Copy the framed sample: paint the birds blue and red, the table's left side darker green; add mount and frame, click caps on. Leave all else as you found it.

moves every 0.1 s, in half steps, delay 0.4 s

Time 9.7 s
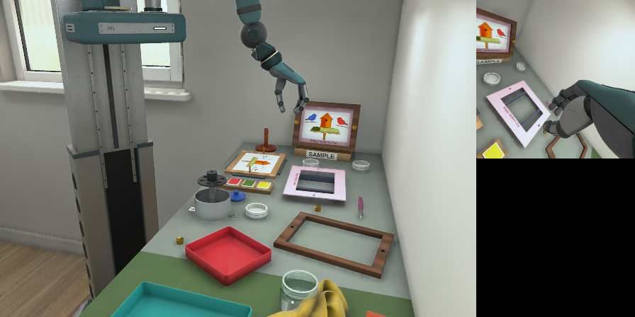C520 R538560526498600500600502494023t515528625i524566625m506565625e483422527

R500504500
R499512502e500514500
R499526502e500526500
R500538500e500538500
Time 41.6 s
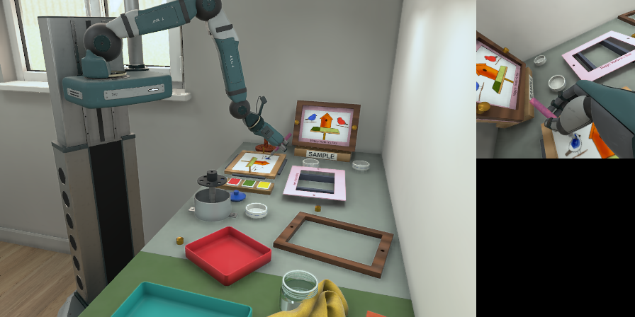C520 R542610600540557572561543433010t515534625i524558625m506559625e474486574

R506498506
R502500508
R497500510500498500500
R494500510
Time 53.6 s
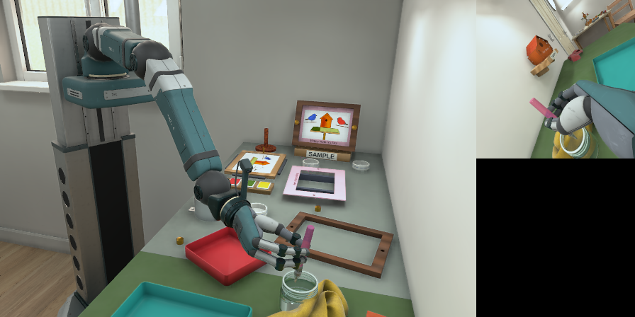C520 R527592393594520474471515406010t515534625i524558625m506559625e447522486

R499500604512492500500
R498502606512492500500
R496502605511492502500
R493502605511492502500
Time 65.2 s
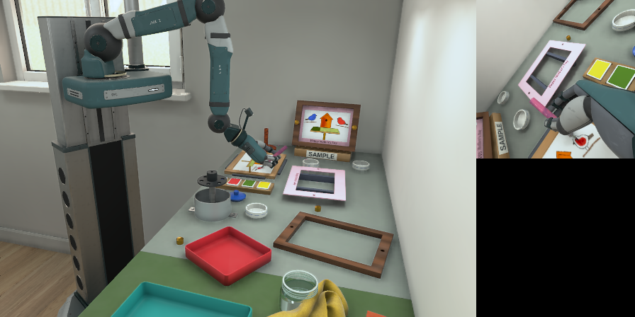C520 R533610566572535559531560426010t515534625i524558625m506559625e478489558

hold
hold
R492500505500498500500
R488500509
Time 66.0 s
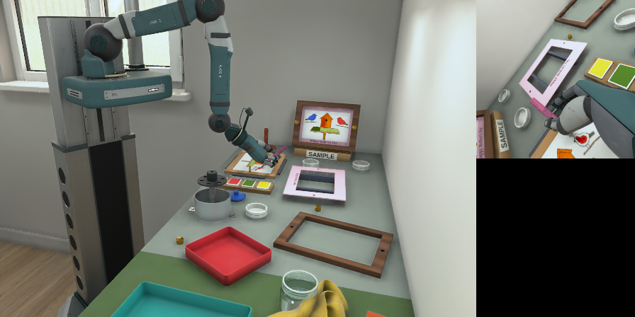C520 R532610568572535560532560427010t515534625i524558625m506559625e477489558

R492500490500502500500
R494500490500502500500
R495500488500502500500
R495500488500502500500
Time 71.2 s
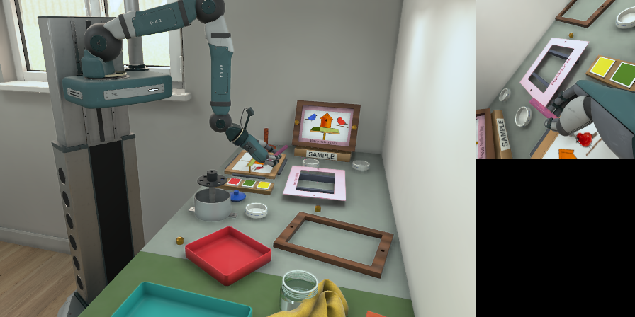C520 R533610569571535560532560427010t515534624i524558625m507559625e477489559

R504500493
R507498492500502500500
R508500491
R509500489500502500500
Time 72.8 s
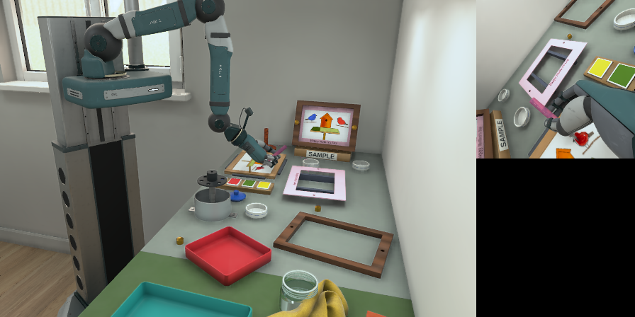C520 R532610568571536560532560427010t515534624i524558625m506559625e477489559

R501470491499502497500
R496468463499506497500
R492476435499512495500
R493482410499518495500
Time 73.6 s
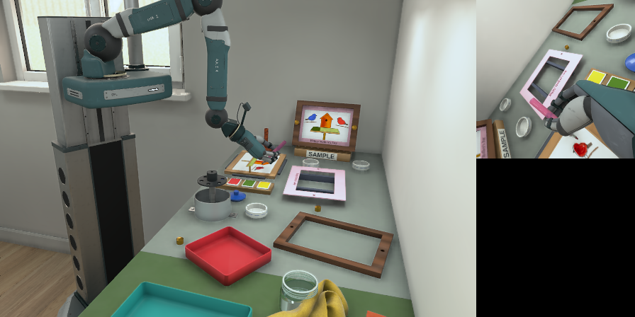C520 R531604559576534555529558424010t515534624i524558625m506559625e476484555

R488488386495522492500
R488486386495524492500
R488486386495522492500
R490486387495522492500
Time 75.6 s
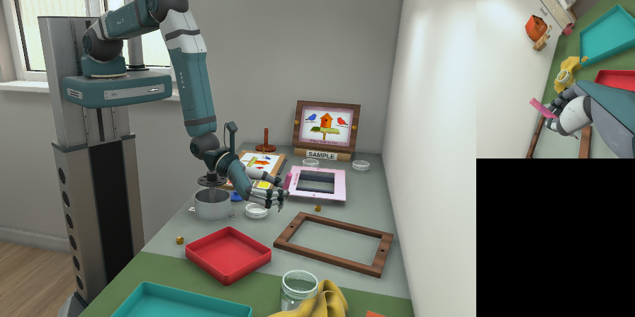C520 R525591448598517490484540410010t515534624i524558625m506559625e457490500

R493488394492510498500
R494488392492510498500
R496488393492510498500
R497492396492510498500
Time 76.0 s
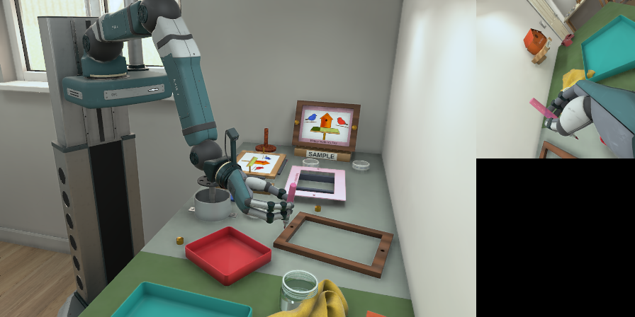C520 R525587423597513480477534409010t515534624i524558625m506559625e453495493

R494498404492508498500
R495524437495506497500
R496552472497502498500
R497568501
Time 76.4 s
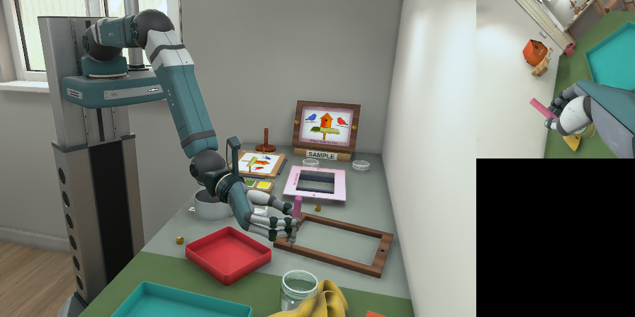C520 R525585401596510473471530409010t515534624i524558625m506559625e449505488

R497566512
R498552515
R500536512
R501520505
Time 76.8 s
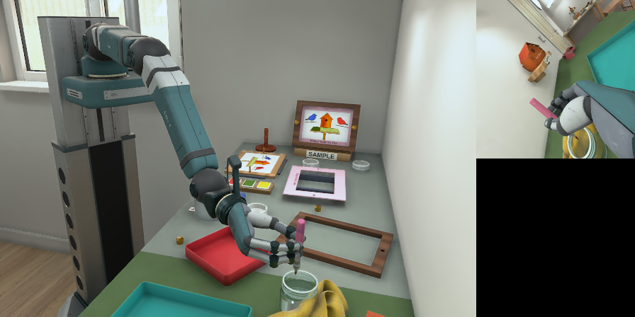C520 R524591391595507470469527409010t515534624i524558625m506559625e446520486

R499508502
hold
hold
R491496495
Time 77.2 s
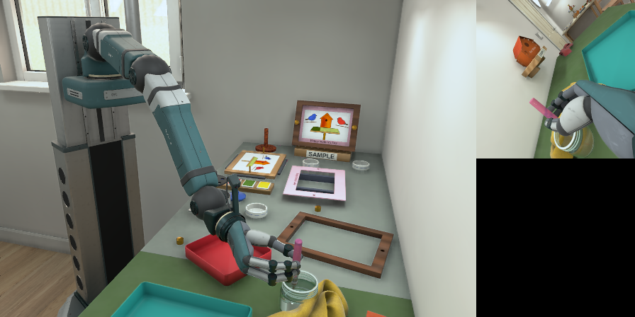C520 R524601393595507470470527409010t515534624i524558625m506559625e446531487

R487496490500502500500
R505496503500500500500
R524500519500496500500
R508500507500498500500
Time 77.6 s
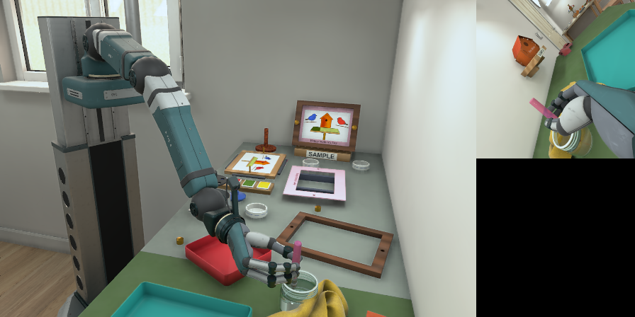C520 R524601393595507470469527409010t515534624i524558625m506559625e446532487

R482500487500504500500
R491500495500502500500
R517500515500496500500
R508500507500498500500
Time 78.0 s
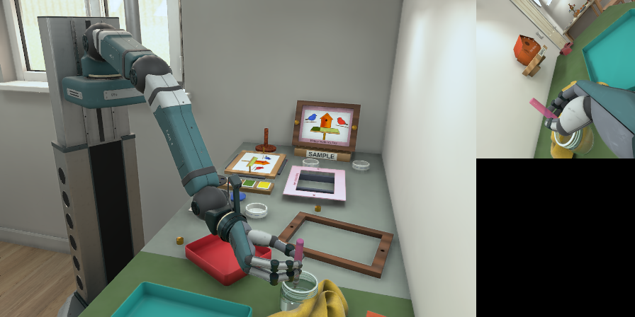C520 R526601394596507471470527408010t515534624i524558625m506559625e446531487

R482500487500504500500
R491500492500502500500
R518500513500496500500
R510500506500498500500
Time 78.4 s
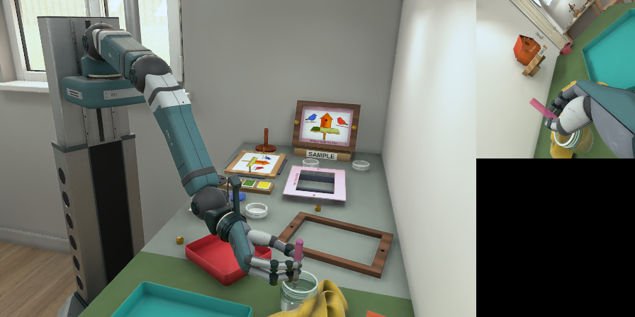C520 R525601395595507471470527408010t515534624i524558625m506559625e446531487

R482500487500504500500
R490500494500502500500
R518498513500496500500
R510500506500498500500
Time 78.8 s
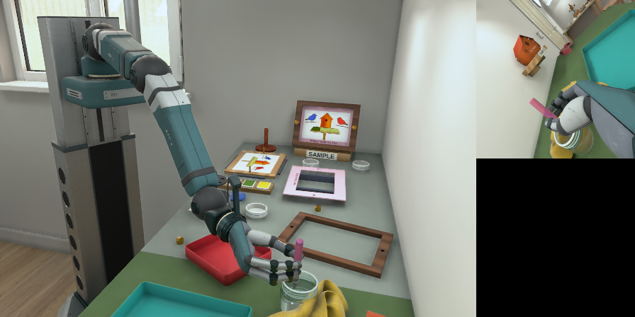C520 R526601394596507471470527408010t515534624i524558625m506559625e446531487

R482500487500504500500
R490500494500502500500
R518498513500496500500
R509500508500498500500
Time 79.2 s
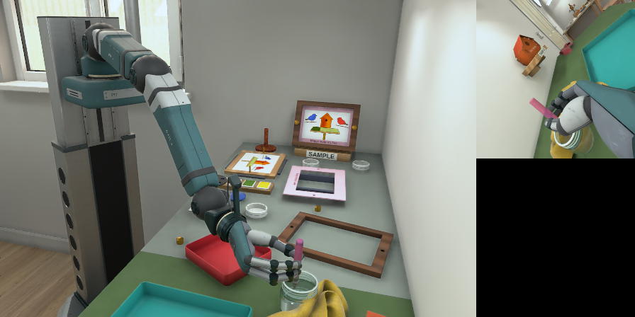C520 R526601394596507471470527408010t515534624i524558625m506559625e446531487

R482500487500504500500
R491500492500502500500
R520500514500496500500
R519500516
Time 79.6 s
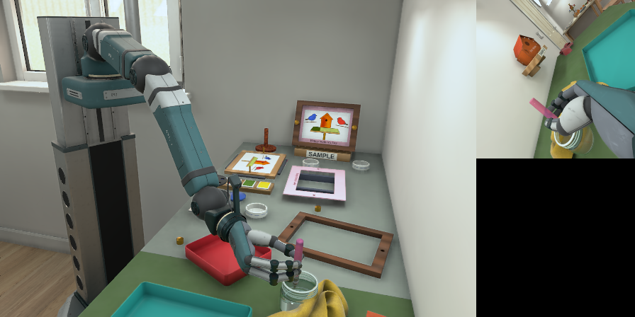C520 R526601394596507471470527408010t515534624i524558625m506559625e446531487

R495500497500502500500
R486498489
R493500496
hold
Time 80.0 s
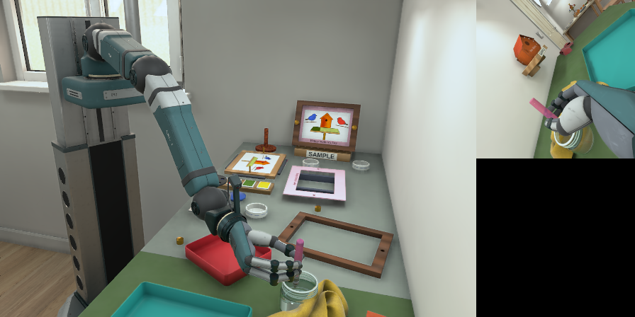C520 R526601395596507471471527408010t515534624i524558625m506559625e446531487

hold
R499484495
R499466490
R500442484
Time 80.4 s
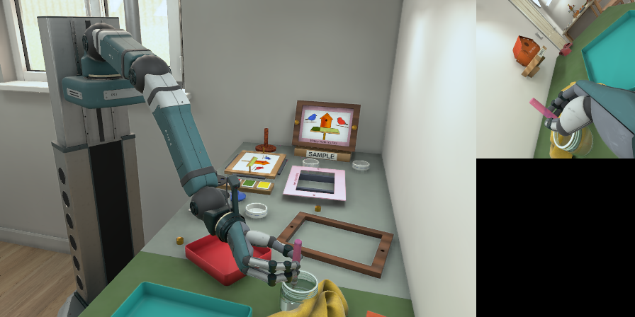C520 R524601393595507470470527409010t515534624i524558625m506559625e446531487

R501430487
R501432510502500501500
R500448544506496501500
R501474577508494502500
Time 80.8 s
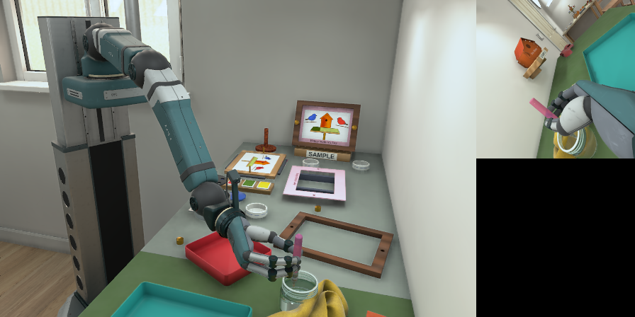C520 R524598392595507470469527409010t515534624i524558625m506559625e446528486

R504496595510492503500
R505510605511490504500
R507512606511490504500
R506512608510490503500
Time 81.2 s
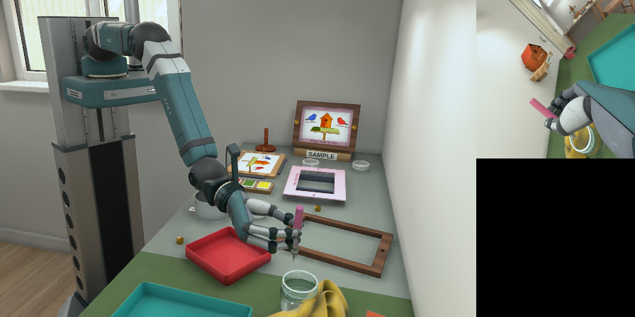C520 R524584397595509471470529409010t515534624i524558625m506559625e447512486

R508512609510488503500
R508514609511488504500
R506514608510488506500
R506514608510488506500
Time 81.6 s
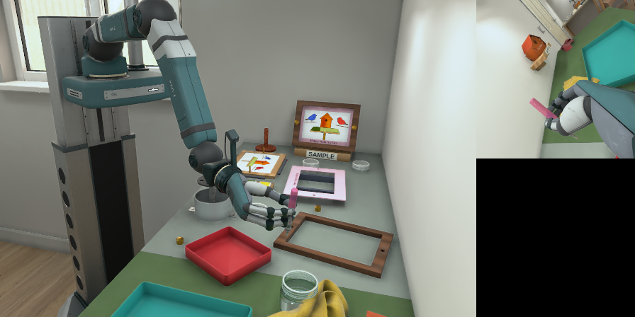C520 R524586417597513478475535410010t515534624i524558625m506559625e450498491

R503514609509488505500
R500512609510488506500
R499512608510488506500
R494512608510486506500
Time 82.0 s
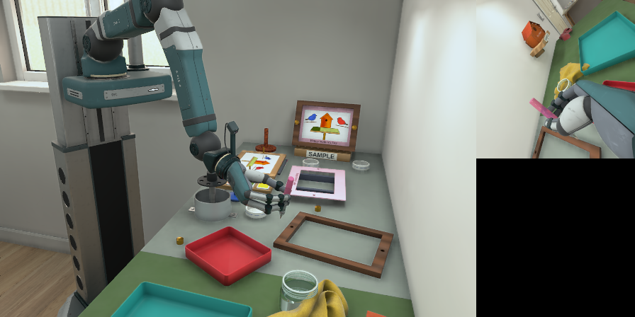C520 R525588439597518486480540411010t515534624i524558625m506559625e454490497

R491514606510486506500
R488514607509486508500
R486514606509486508500
R484514606509486508500
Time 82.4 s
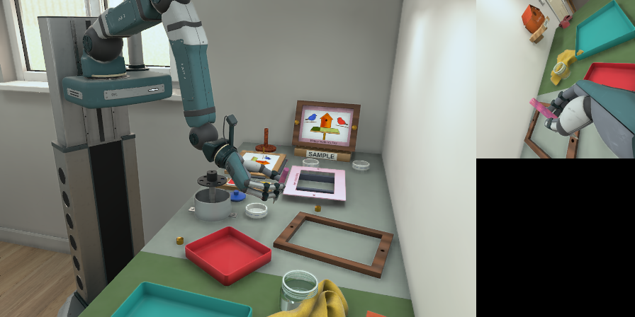C520 R524591461597522496486546412010t515534624i524558625m506559625e458484504

R484514606509486508500
R484514606508484507500
R485514607508484507500
R485514607508482510500
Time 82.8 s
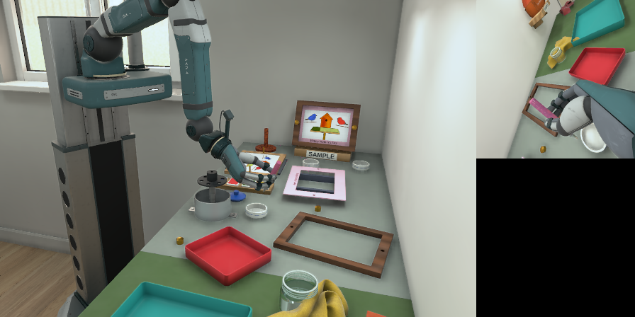C520 R521594483596527507491551415010t515534624i524558625m506559625e461480511

R486516606508482510500
R489524589507484509500
R492532569504488505500
R495532539502492504500
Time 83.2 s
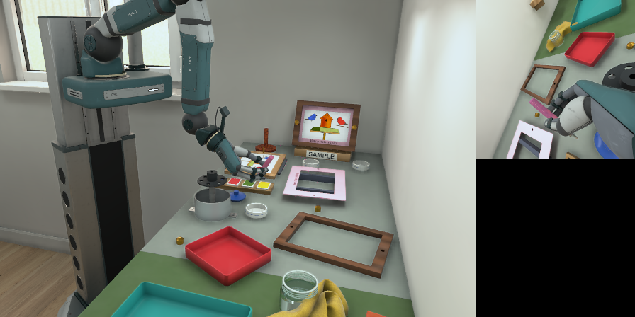C520 R517597505593532519498556417010t515534624i524558625m506559625e466479520

R500530516
R501518503
R500508500
hold
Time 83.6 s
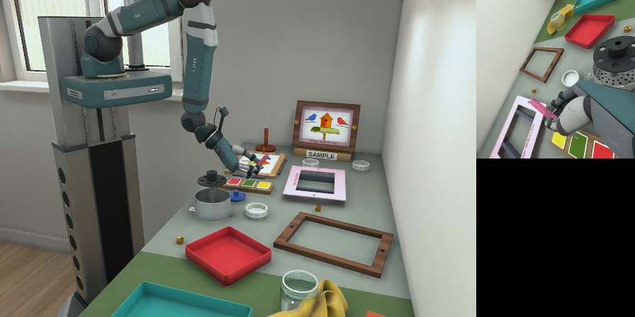C520 R514602520589535529502559419010t515534624i524558625m506559625e470480528

R500500500
hold
hold
R507502509501498498500
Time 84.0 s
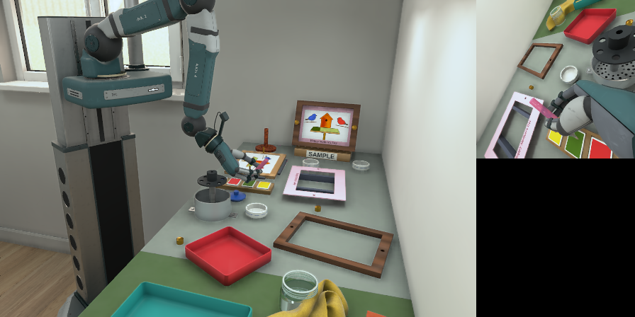C520 R514606522588536530503559420010t515534624i524558625m506559625e472484529

R512506514501496498500
R512510512
R506512501
R501508487500502500500
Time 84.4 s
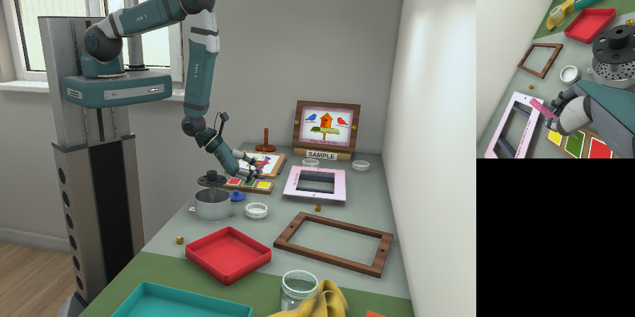C520 R514606522588536530503559420010t515534624i524558625m506559625e472484529

R499502478500504500500
R505500484
R512500500500500500500
R514500515500496500500
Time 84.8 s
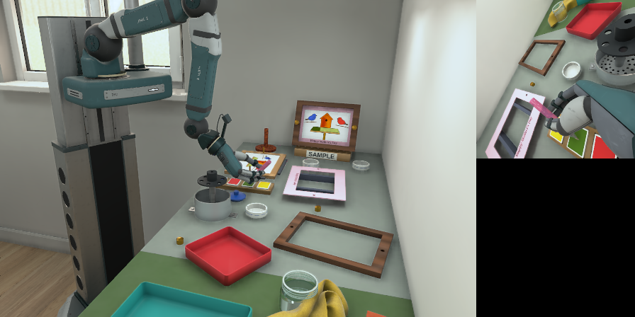C520 R516608524588535531505560420010t515534624i524558625m506559625e473486530

R513498526500494500500
R505498526500494500500
R495500516500496500500
R487500499500500500500
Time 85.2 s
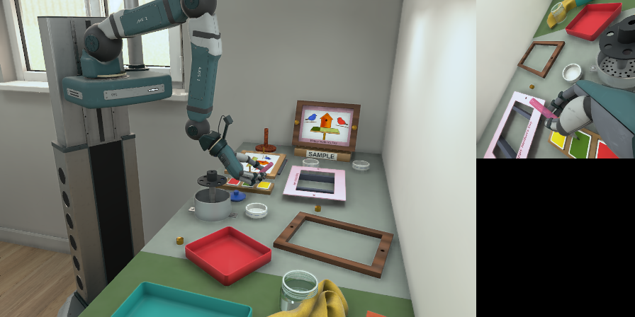C520 R518608522588535531504560420010t515534624i524558625m506559625e473487529

R484500484500504500500
R487500474500506500500
R493500473500506500500
R496492484
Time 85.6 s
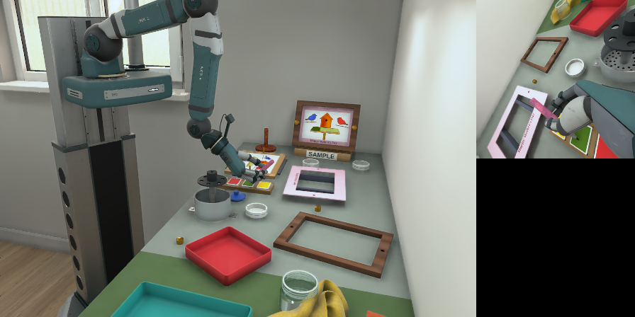C520 R518608526587536533506560420010t515534624i524558625m506559625e474486532

R497486494
R498488499
hold
hold
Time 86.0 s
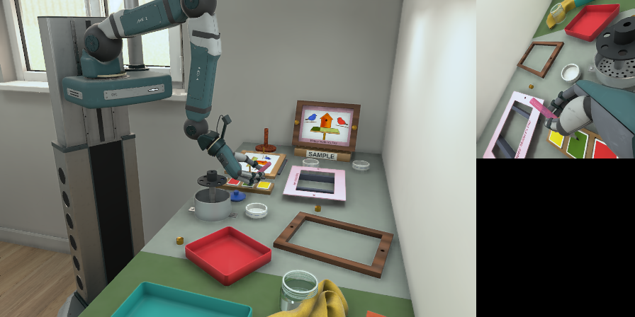C520 R516608521589536530503560420010t515534624i524558625m506559625e473486529

hold
R501486505
R503474515500496500500
R512478539500490500500
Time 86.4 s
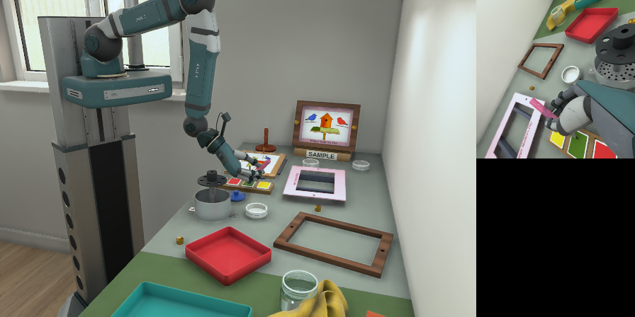C520 R516606521589536530503559420010t515534624i524558625m506559625e472484529

R521492566500484500500
R529500589500478500500
R532502603500474500500
R531502609500474500500
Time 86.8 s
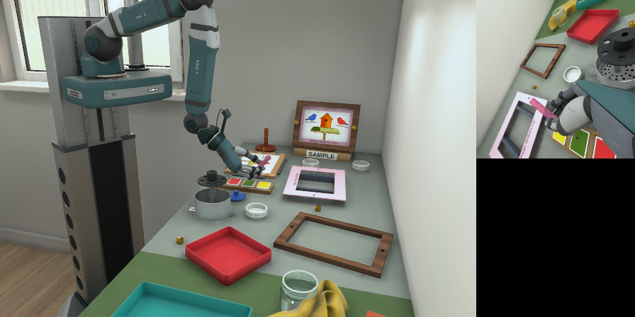C520 R516603523588536531504559420010t515534624i524558625m506559625e471482530

R529502612501474498500
R526504613500474500500
R523504614500474500500
R519502613500474500500
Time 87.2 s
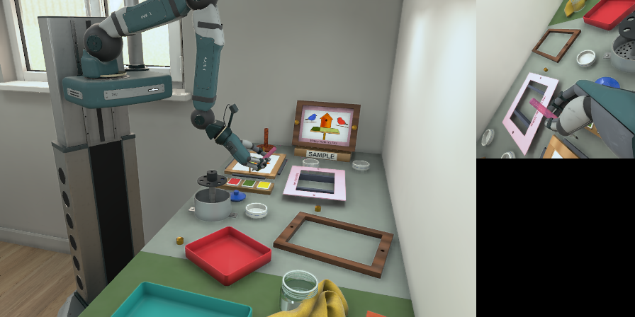C520 R522603542582536544517559421010t515534624i524558625m506559625e473481541

R519500613500476500500
R515502611500476500500
R513502608500478500500
R510504594500480500500
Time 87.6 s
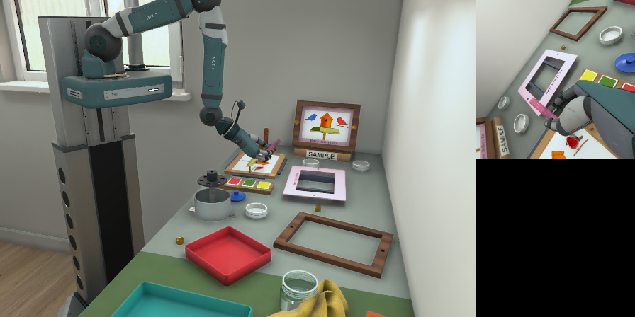C520 R527604565573536559531559426010t515534624i524558625m506559625e475482555

R507508574500486500500
R504516544500492500500
R500522519
R500516504
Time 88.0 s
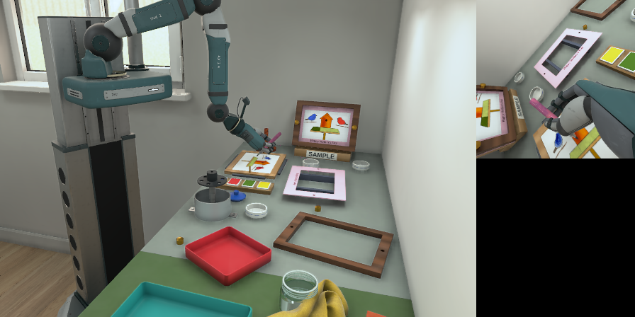C520 R530604585564536569541559431010t515534624i524558625m506559625e474483568

R499506502500500500500
hold
hold
hold
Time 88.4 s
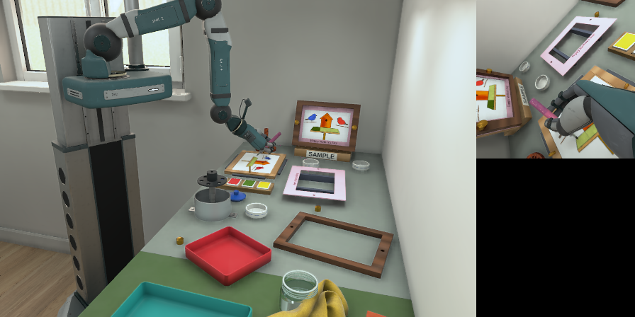C520 R530608595558536573546559434010t515534624i524558625m506559625e474486574

R497506498
R496512495
R498512496
R501508498
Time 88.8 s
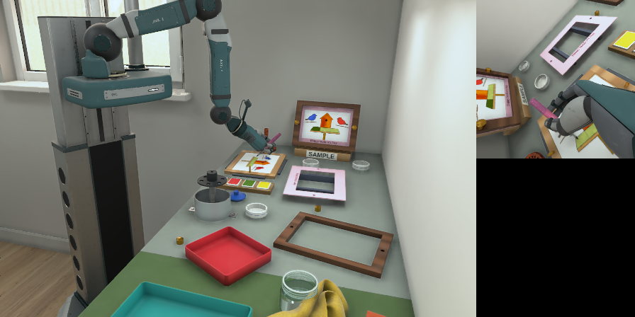C520 R530608595558536573546559434010t515534624i524558625m506559625e474487574

R502504504
R504502509
R504500509
R504500505500500500500
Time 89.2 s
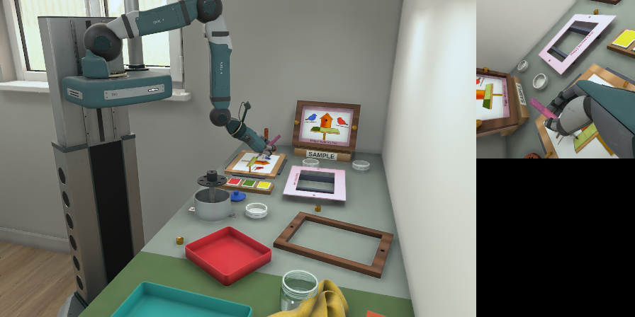C520 R530610595558536573546559434010t515534624i524558625m506559625e475488574

R502500504
R500500504500498500500
R495500504
R495498501
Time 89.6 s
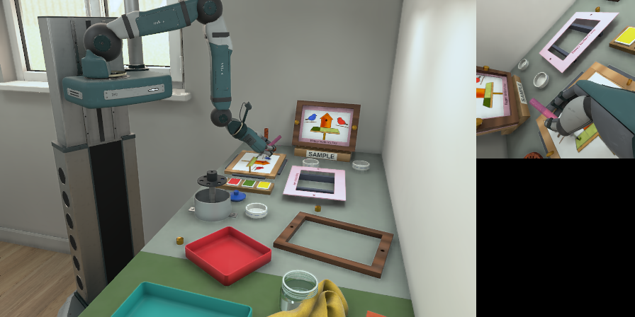C520 R531610596558535573546560434010t515534624i524558625m506559625e475489575

R496498495
R496500491500502500500
R495500485
R494500483500504500500
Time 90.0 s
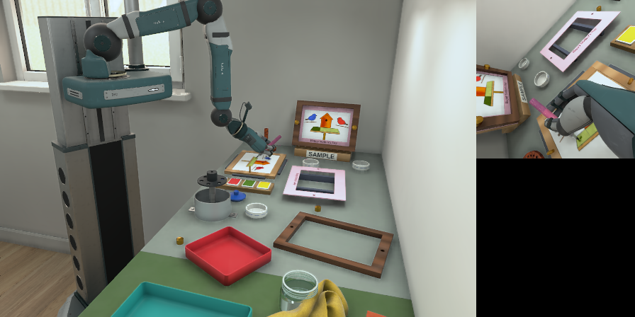C520 R530610597557536574547560435010t515534624i524558625m506559625e475489575

R494500483
R496500484500504500500
R500500488
R504500493
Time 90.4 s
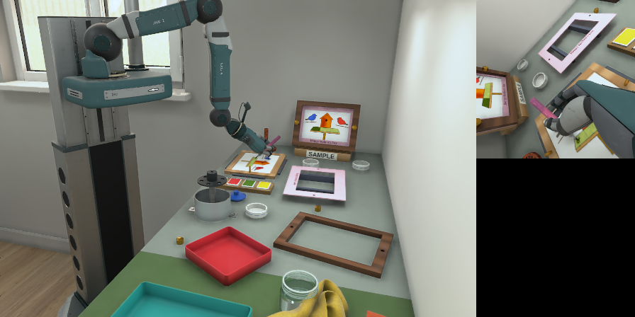C520 R530610595558536573546560434010t515534624i524558625m506559625e475489575

R504500500
R504500505
R504500509500498500500
R505500515
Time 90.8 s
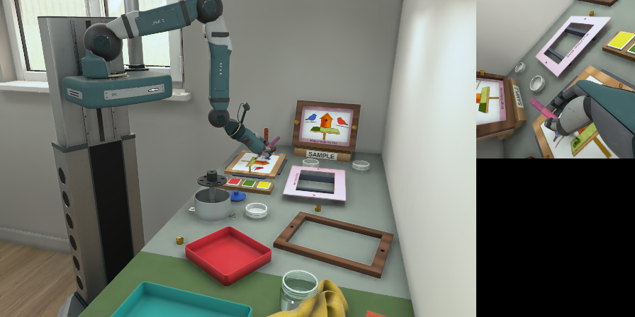C520 R529610592560536572545560433010t515534624i524558625m506559625e475489573

R506500517500496500500
R504498516
R502498513
R498500511500498500500
